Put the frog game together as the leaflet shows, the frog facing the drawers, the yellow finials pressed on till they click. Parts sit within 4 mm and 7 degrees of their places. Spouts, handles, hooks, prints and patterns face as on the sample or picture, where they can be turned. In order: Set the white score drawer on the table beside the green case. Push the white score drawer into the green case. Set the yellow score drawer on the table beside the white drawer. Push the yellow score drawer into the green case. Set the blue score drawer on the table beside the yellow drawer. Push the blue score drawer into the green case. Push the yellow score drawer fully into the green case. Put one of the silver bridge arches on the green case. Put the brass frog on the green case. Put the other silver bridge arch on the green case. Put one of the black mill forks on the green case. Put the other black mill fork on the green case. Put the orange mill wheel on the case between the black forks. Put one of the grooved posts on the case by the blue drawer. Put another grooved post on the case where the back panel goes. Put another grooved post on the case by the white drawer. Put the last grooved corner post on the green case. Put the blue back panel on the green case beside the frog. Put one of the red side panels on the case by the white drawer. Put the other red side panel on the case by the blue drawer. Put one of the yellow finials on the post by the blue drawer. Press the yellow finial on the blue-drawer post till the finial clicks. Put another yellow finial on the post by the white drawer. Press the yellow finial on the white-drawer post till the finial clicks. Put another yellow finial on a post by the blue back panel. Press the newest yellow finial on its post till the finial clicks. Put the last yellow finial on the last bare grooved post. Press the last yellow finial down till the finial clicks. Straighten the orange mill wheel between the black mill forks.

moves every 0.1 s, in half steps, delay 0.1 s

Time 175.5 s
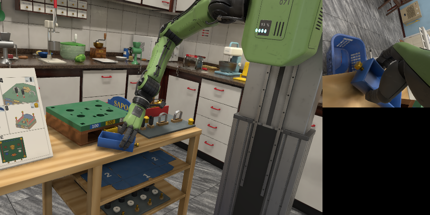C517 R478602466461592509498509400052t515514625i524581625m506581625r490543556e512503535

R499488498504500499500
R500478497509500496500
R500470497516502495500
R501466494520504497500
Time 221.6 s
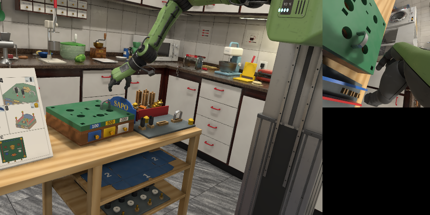C517 R458570540482580558412513455039t515509624i515584625m506544574r490540566e518463544

R506504505
hold
hold
hold
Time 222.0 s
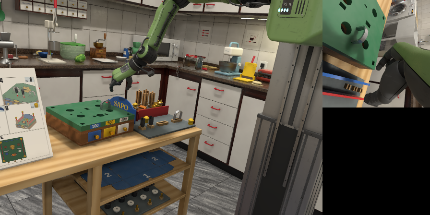C517 R459571542486580558409513460039t515509624i515584625m506544574r490540566e514461541

hold
B498500501
B491500503
B480500506
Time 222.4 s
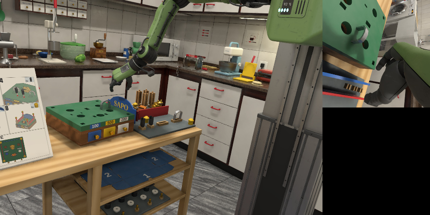C517 R459571542486580558410513460039t515509624i515584625m506544574r490540566e514461541

B469500510
B460500512
B452499515
B445499518
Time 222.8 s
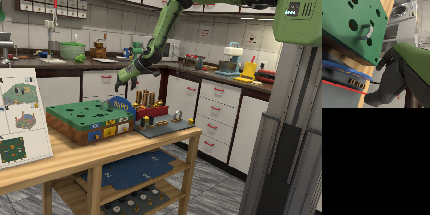C517 R466571545484580558411514457039t515509624i515584625m506544574r490540566e521461546

B440499520
B436499521
R500498500 B433499523
B432499523
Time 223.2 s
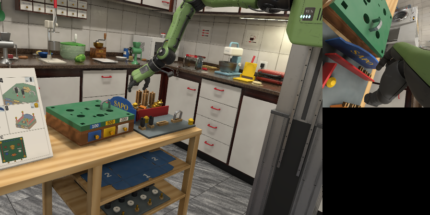C517 R481571552481580556414514452039t515509624i515584625m506544574r490540566e536461557

B433499524
B436499523
B440499521
B445499519
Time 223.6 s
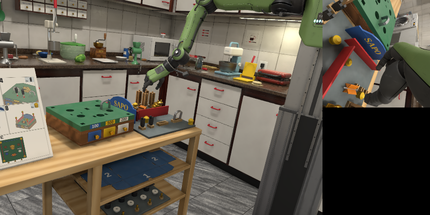C517 R497571562477580555417513446039t515509624i515584625m506544574r490540566e551461569

B452499517
R500502500 B461499514
B470499510
B480500506
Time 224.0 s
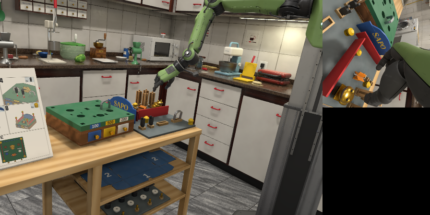C517 R508571569474580553420513441039t515509624i515584625m506544574r490540566e562461580

B491500502
hold
hold
hold
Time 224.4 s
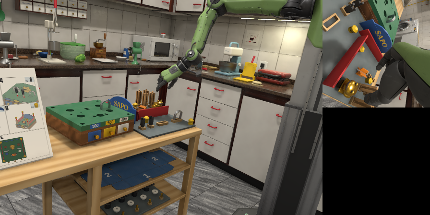C517 R511571572474580553421513441039t515509624i515584625m506544574r490540566e565461583

hold
hold
R501500504497498499500t500501500i500499500
R500506507496496498500t500507500i500493500r500500499
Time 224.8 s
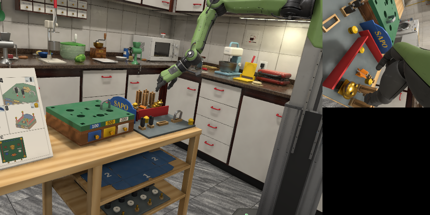C517 R511571571474580553421513441039t515509624i515584625m506544574r490540566e564461582

R506514520497496495500t500503500i500498500r500500501
R508520533497498492500t501507500i501493500r500500499
R500518536496498493500t500499500i500502500r500500501
R489512534495498496500
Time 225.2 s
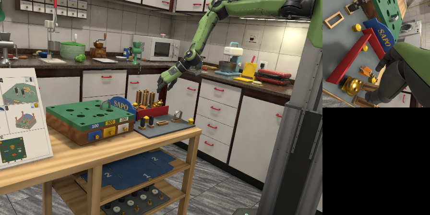C517 R511574575475583551423515438032t515514624i515579625m506544574r490540566e569465589

R486514526489496498500
R486518519486492500500
R494524509488492503500
R499528503492494506500
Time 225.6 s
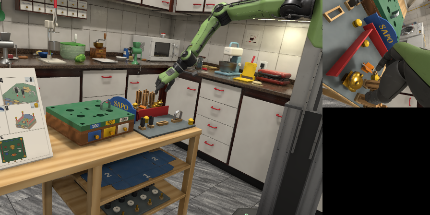C517 R509577581476587544425512435034t515513624i515581625m506544574r490540566e576472595

R500530500494498506500
R499526498497498507500
R501516497
R500506500498500501500
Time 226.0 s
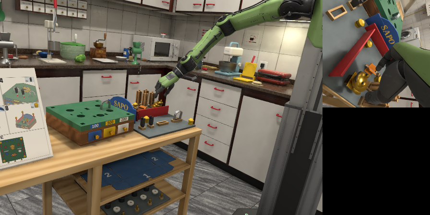C517 R509583581471587539427506432035t515513624i515581625m506544574r490540566e585485599

hold
hold
hold
R502498499
R502496499
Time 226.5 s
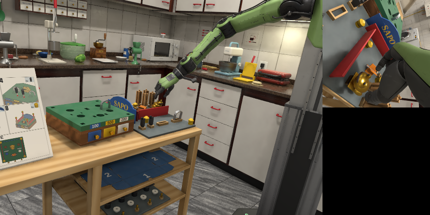C517 R509584581470588538427505432035t515513624i515581625m506544574r490540566e585486599

R500496500
hold
hold
R502512499499500503500
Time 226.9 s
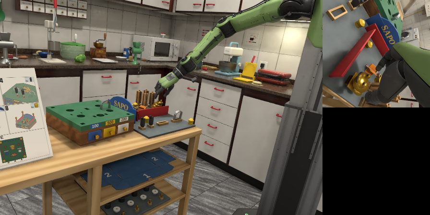C517 R509584581471588538427505432035t515513624i515581625m506544574r490540566e585485599

R503526501499498506500
R503532501
R502532499498498504500
R499528498498500504500
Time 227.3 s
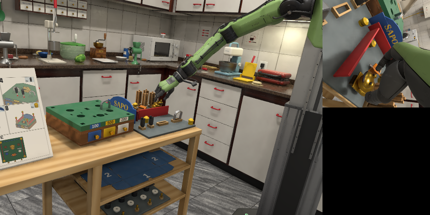C517 R509589581468587537427503431035t515513624i515581625m506544574r490540566e589492598

R499522498
R500512500
hold
hold
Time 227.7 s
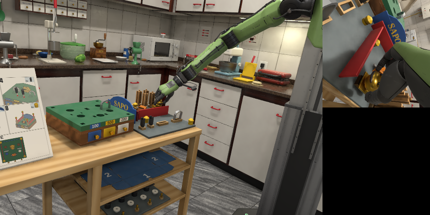C517 R509593581467587537427501431035t515513624i515581625m506544574r490540566e592499596

R499498498500500500500
hold
R500500500
Rt500509500i500492500
Rt500512500i500488500
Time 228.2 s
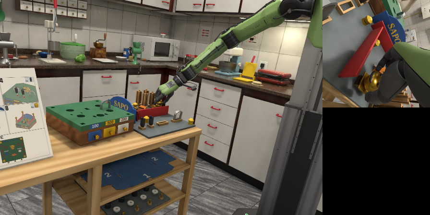C517 R509593581467587537427501431034t515513624i515581625m506544574r490540566e592499596

Rt500512500i500488500
Rt500511500i500489500
Rt500504499i501494499r500500499
Rt501516495i503482494m500500498r500500497
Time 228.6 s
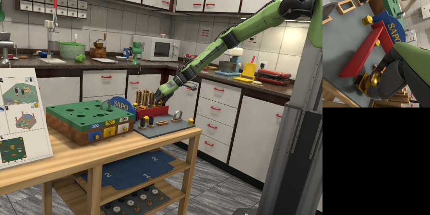C517 R509593581467587537427501431019t515524625i515571626m506544574r490540566e592499596

Rt503528489i505471488m500500497
Rt503532488i505470488m500500497r500500497
Rt502529490i503473490m500500497r500500497
Ri498471488m500500497r500500497
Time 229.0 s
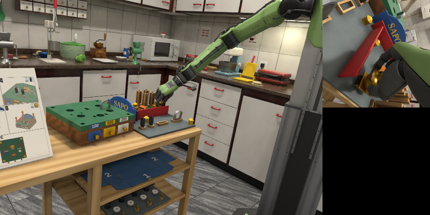C517 R509593581467587537427501431008t515530623i527563624m506544571r490540563e592499596

Rt503517493i496485493m500500497r500500497
Rt504512496i501489496m500500497r500500497
Rt503506499i498495499m500500497
Rt501477505i494524505m500500506r500499506
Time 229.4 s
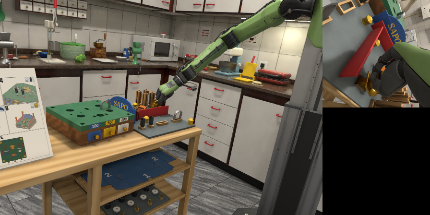C517 R509593581467587537427501431000t514543620i521550620m506544567r490540559e592499596

Rt502469505i496532505m500499507r500499506
Rt501472503i497534504m500500506r500500506
Ri497532502m500500502
Ri499508500m500501501
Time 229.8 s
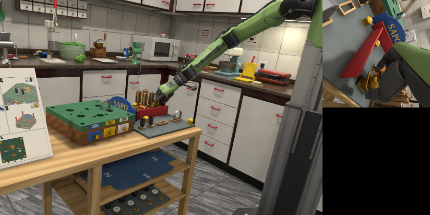C517 R509593581466587537427501431034t515514625i515581625m506543573r490540565e592499596

Ri500499500m500500501
hold
Ri500497500
hold
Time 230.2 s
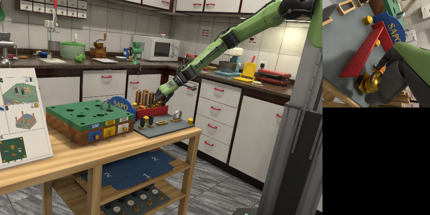C517 R509593581467587537427501431038t515510624i515584625m506543574r490540566e592499596

hold
hold
hold
hold
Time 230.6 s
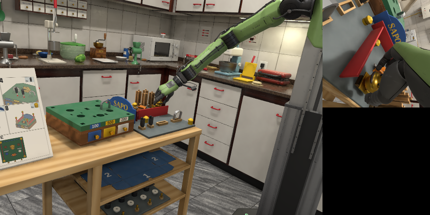C517 R509593581467587537427501431038t515510624i515583625m506543574r490540566e592499596

hold
hold
hold
hold
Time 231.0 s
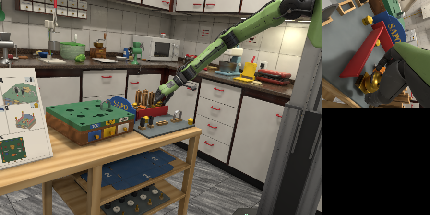C517 R509593581467587537427501431038t515510624i515583625m506543574r490540566e592499596

hold
hold
hold
R500486500
R500470500501500497500
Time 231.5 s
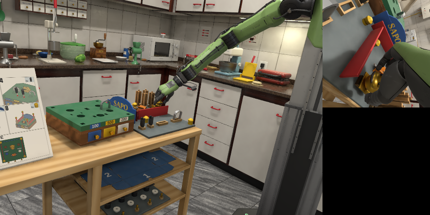C517 R509593581467587537427501431038t515510624i515583625m506543574r490540566e592499596

R500460500502500496500
R498460501499502496500
R494464506490500492500
R491468511483500489500
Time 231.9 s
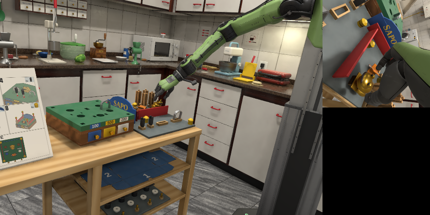C517 R508586581469588537427503432038t515510624i515583625m506543574r490540566e587489599

R491474511481500489500
R492478510481500489500
R495482511482500491500
R497486509484500491500
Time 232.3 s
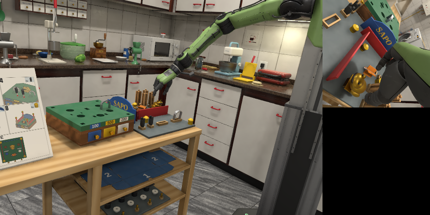C517 R507580583477594525427500431038t515510624i515583625m506543574r490540566e582480598

hold
hold
hold
hold
R501496497
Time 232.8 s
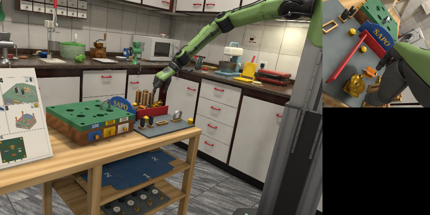C517 R506578584481596518427498431038t515510624i515583625m506543574r490540566e581479598

R499496498499498498500
hold
hold
hold
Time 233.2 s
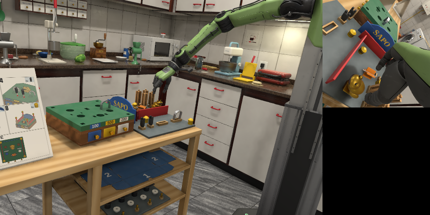C517 R506578584481597518428498431038t515510624i515583625m506543574r490540566e581479598

R502504499
R502516499e500516500
R499534498e500534500
R497548499e503548501
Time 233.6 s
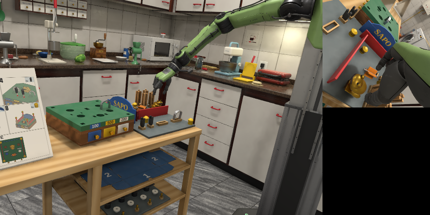C517 R507580583481597518428498431038t515510624i515583625m506543574r490540566e581480598

R497554499e506556501
R498554501e507554503
R498548501e503546501
R497534499e493532497
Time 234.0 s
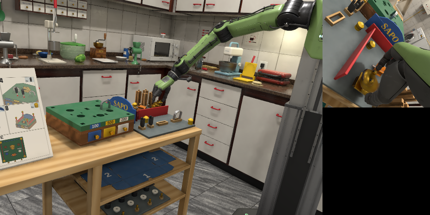C517 R507592584480596517428497431038t515510624i515583625m506543574r490540566e582491598

R497518499
R499504498
hold
hold
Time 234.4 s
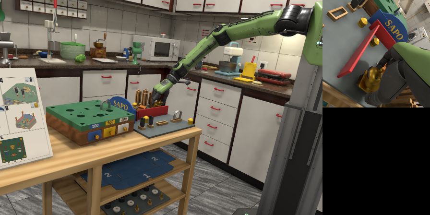C517 R506595583481597518428499431038t515510624i515583625m506543574r490540566e581496598

hold
Rt500502500i500497500
Rt500510500i500489500
Rt500511500i500488500
Rt500511500i500488500
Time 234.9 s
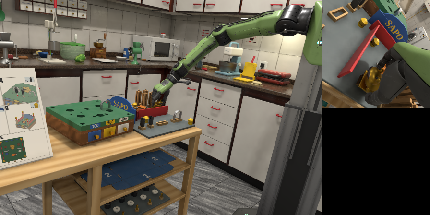C517 R506595584481597518428499431033t515513624i515579625m506543574r490540566e581496598

Rt500509500i500499500
Rt501506499i501491498m500500499
Rt502518495i503478494m500500497r500500497
Rt503528490i505466488
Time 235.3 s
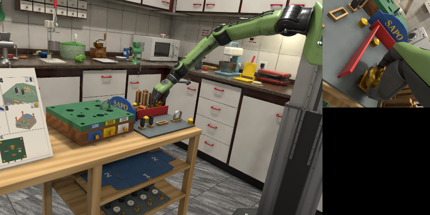C517 R506595583481597518428498431022t515522625i515574625m506543574r490540566e581496598

Rt503530490m500500497r500500497
Rt503533489i506466487m500500497r500500497
Rm500500497r500500497
Rt503532489m500500497r500500497
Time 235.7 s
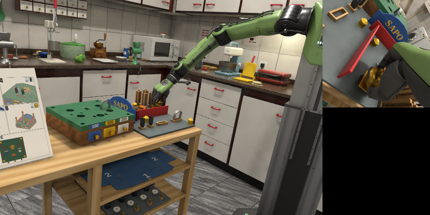C517 R506595583481597518428499431020t515522624i514571625m507543570r490540562e581496598

Rm500500497r500500497
hold
R502492499m500500497r500501498e503494501
R502478499e501478502
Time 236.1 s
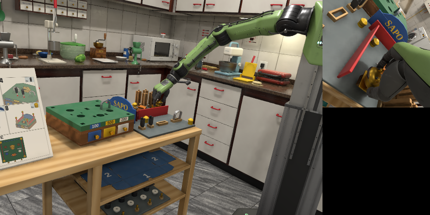C517 R506595583481597518428498431020t515522624i516571625m507543566r490540558e581496598

R502460499e497460499
R502446499m500501498r500501499e493446497
R502440499e492442496
R503444501e493446497
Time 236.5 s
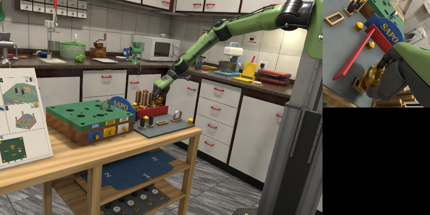C517 R506588583482597518428499431020t515522624i517571625m507544564r490541557e581488598

R503454501m500501500r499501499e500456500
R504468499e508472504
hold
R502496499
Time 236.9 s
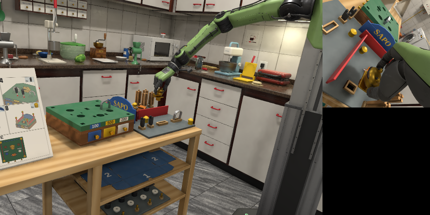C517 R506578583481597518428499431021t515522624i517571625m507545563r490543556e581479598

hold
hold
Rt504533489
R500494500
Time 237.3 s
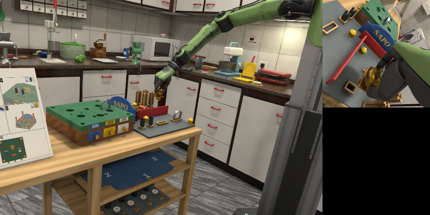C517 R506578583481597518428499431021t515522624i517571625m507545563r489543556e581479598

R500480500500498493500
R498468501499494484500
R499464503495486482500
R501464504490478485500
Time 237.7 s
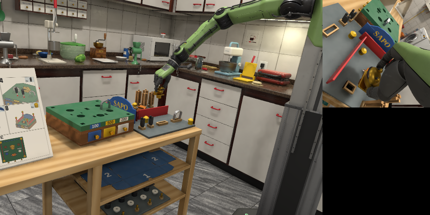C517 R506575584486598517429502429021t516522624i517570625m507545563r489543556e578474596

R506462508488474489500
R509460511487474492500
R514462510487476492500
R516464509490478492500
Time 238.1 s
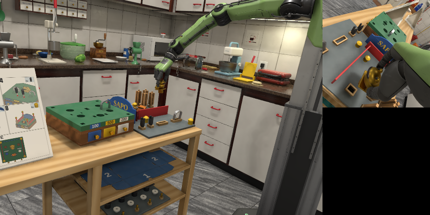C517 R507567585494600507443502418021t516522624i517570625m507545563r489543556e575471594

R514470507491482494500
R512474507493486497500
R508484504496492498500t505533488
hold
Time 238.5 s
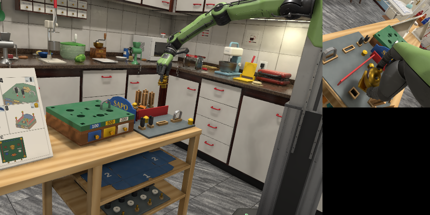C517 R510561586497600499455498410021t516522624i517570625m507545563r489543556e575470594

hold
hold
R501500497 B501500499
B505500499
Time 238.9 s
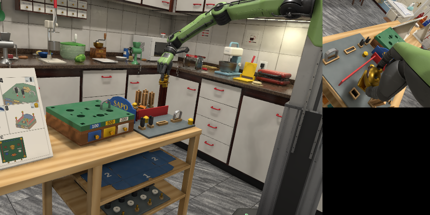C517 R511560587498600499456498410021t518522624i517571625m507545563r489543556e575470594

B512500498
B520500497
B528500496
Rt502532489 B536500495
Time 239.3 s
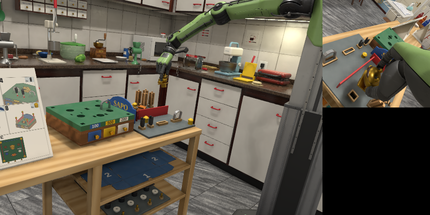C517 R509560584498600498456498410021t518522624i517571625m507545563r489543556e572470591

B543500494
B549500492
B555499491
B560499491
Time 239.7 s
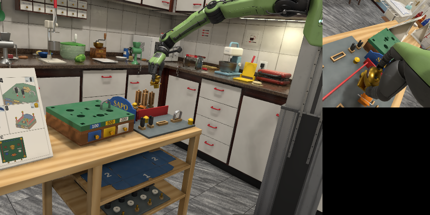C517 R498560573498600499455498411021t518522624i517570625m507545563r489543556e562470579

B564499492
B567500493
B569500492
R499498498 B571499490
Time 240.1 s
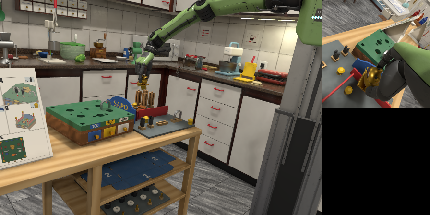C517 R482560556498600499452498412021t518522624i517570625m507545563r489543556e546470561

B571499488
B571499491
Rt501533489 B570499492
B567499492
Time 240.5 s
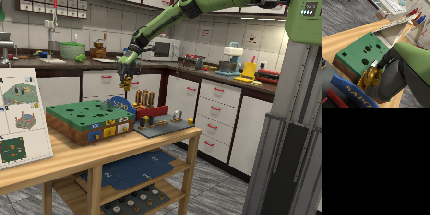C517 R463560538498600499449498414021t518522624i517570625m507545563r489543556e528470541

B563500493
B559500493
B554500492
B548499492
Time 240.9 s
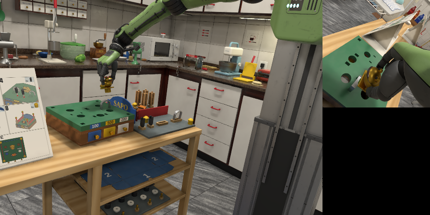C517 R445560522498600499448498415021t517522624i517570625m507545563r489543556e510470523

B542500494
B535500496
B528500497
B519500496
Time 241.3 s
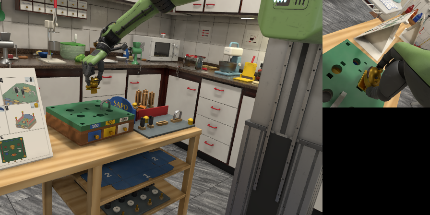C517 R433560512498600499446498416021t516522624i517570625m507545563r489543556e498470512

B511500498
hold
hold
hold
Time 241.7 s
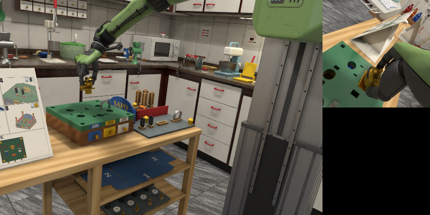C517 R430560509498600499445498416021t516522624i517570625m507545563r489543556e495470509

R500498500
hold
hold
hold
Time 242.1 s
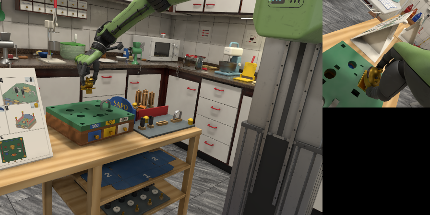C517 R430560509498600499445498416021t516522624i517570625m507545563r489543556e495470509

hold
R502496499
R502490499e500492500
R500484500e500486500
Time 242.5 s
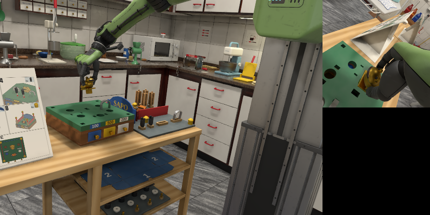C517 R430560509498600499445498416021t516522624i517570625m507545563r489543556e495470509

R502486499e500486500
R502492499
hold
hold
